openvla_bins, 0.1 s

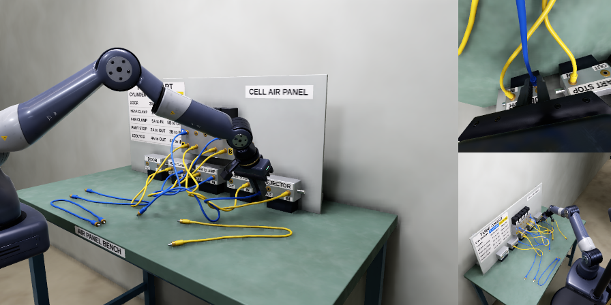R 97 117 1029, 32 76 56, -78 -12 61, 12. Base. Camera 390, -1 -98 -20

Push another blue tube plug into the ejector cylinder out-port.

129 128 130 128 126 128 1 128 128 128
